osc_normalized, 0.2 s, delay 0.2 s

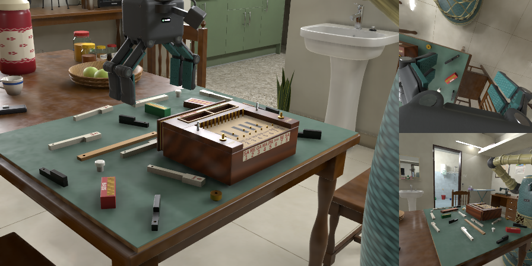R 490 223 298, 0 0 -100, 0 100 0, 112. Base. Camera -47 682 508, 64 -68 -36, -72 -70 3

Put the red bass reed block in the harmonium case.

[0.000, 0.000, 0.000, 0.000, 0.000, 0.000, -1.00, 0.077, 0.000, 0.000]
